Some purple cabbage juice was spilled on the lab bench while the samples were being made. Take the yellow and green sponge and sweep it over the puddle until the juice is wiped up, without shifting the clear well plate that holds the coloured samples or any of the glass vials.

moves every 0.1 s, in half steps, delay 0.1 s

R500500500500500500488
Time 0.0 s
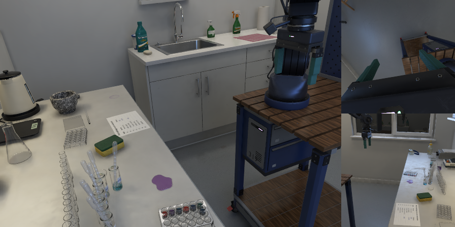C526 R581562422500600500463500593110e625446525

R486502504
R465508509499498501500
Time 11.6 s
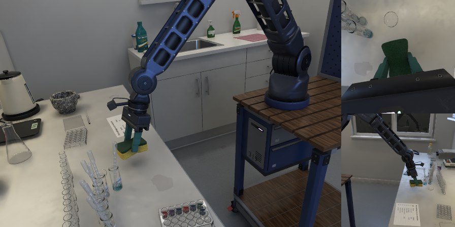C526 R453617432472594481442500582048e558479481

R414506576499484501500
R417518573499486501500
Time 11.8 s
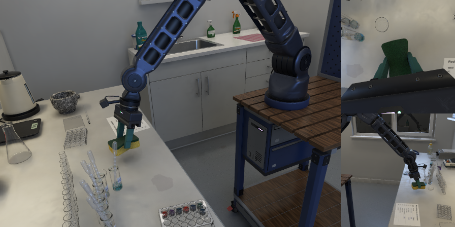C526 R446617439473594479439500579048e552481487

R421534569500486500500
R437546556
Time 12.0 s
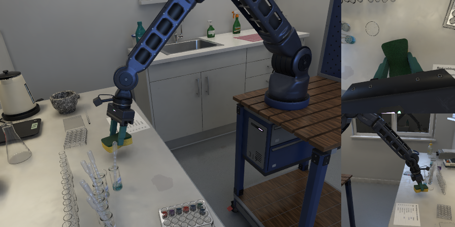C526 R438619445474594478435500576048e546483493

R450548544500494500500
R468544528
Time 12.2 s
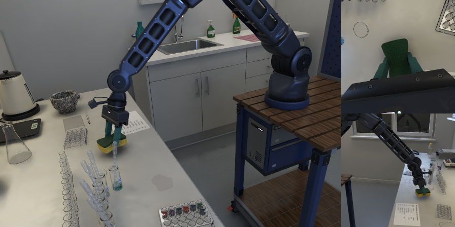C526 R433623450475594477433500574048e540487497

R478536518
R489520509
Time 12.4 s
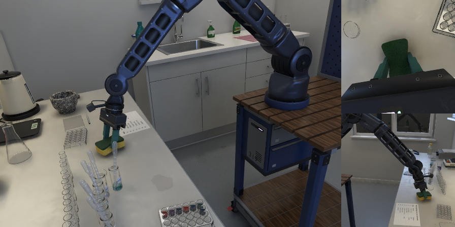C526 R430627452475594477432500574048e536490499

Re496506496
hold
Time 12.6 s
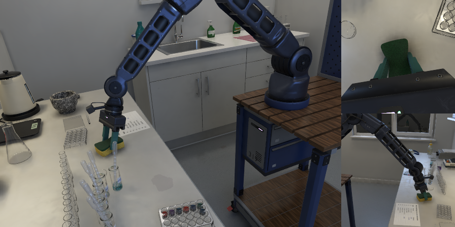C526 R429628453475594477432500574048e534492499

R500502500500500500500
R500502500
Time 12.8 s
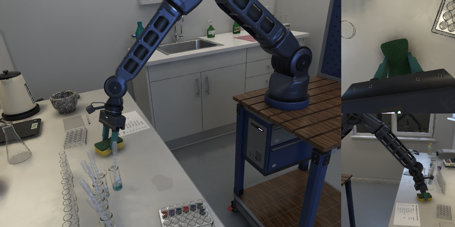C526 R429628453475594477432500574048e534492499

R500502500500500500540
R500502500500500500540
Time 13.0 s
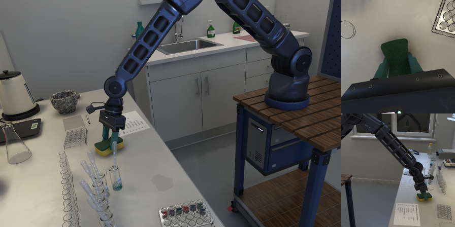C526 R429628453475594477432500574048e534492499

R500502500500500500540
R500502500500500500539
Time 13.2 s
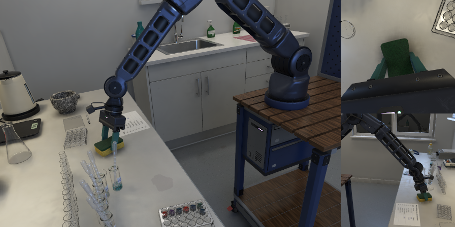C526 R429628453475594477432500574069e534492499

hold
hold
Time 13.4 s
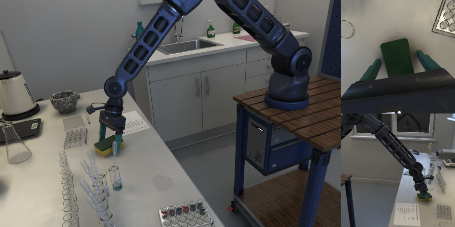C526 R429629453475594477432500574098e534492499

R503496500
R504480504
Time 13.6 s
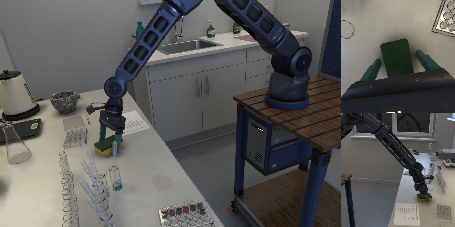C526 R429629453475594477432500574098e534492499

R510460509500500500512
R519434517
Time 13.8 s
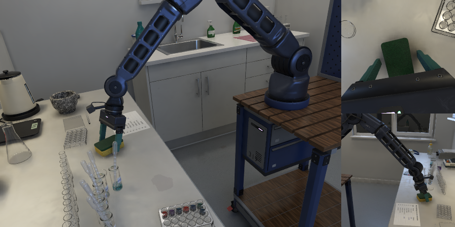C526 R429627453475594477432500574107e534492499

R530414521
R541404526
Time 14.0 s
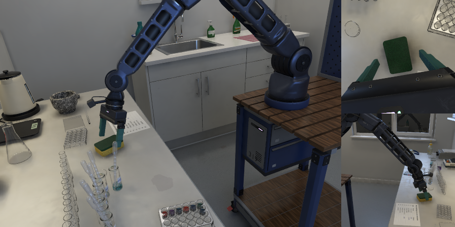C526 R431621455474594477432500574110e537488500

R551402529
R561410530
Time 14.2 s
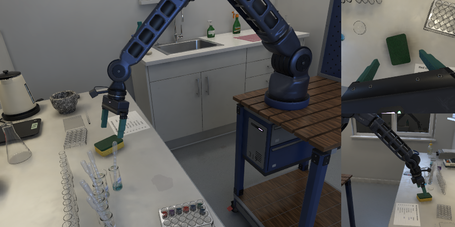C526 R435613457474594477432500574110e542483502

R566418529
R560436523
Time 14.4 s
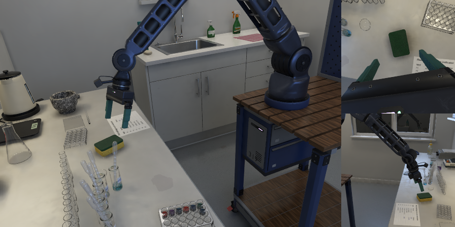C526 R440605460474594477432500574110e549476505

R545454518
R528474511
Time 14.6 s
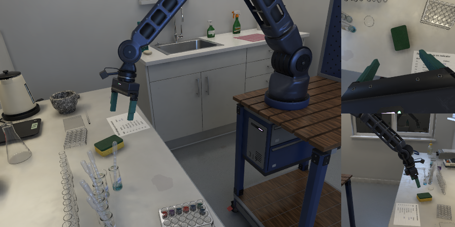C526 R445599462474594477432500574110e555471508

hold
hold
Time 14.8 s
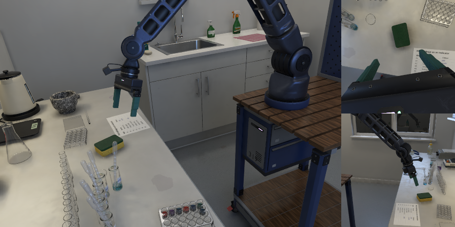C526 R448597463474594477432500574110e558469509

hold
hold
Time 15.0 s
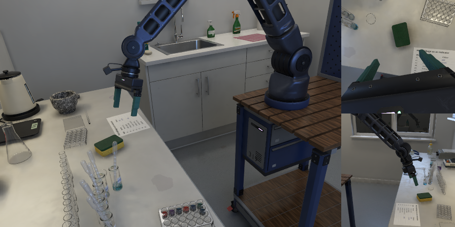C526 R448597463475594477432500574110e559468509

hold
hold
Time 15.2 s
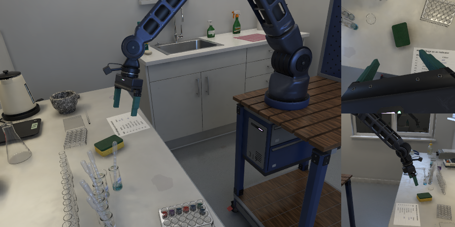C526 R448597463475594477432500574110e559468509

hold
hold
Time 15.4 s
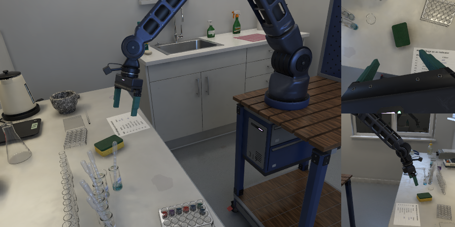C526 R448597463475594477432500574110e559468509

hold
hold
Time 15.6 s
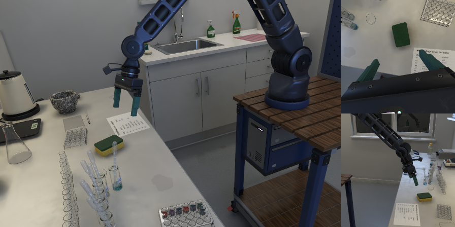C526 R448597463475594477432500574110e559468509

hold
hold
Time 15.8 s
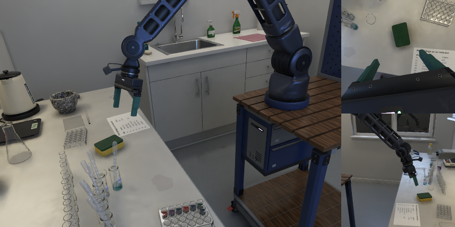C526 R448597463475594477432500574110e559468509

hold
hold
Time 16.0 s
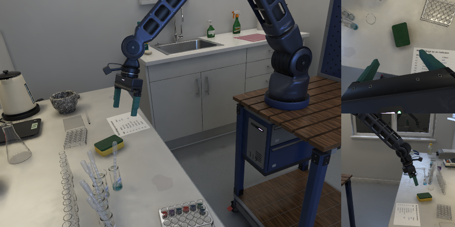C526 R448597463475594477432500574110e559468509

hold
hold
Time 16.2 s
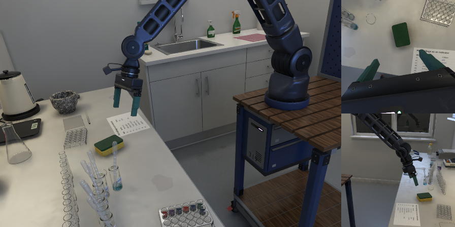C526 R448597463475594477432500574110e559468509

done
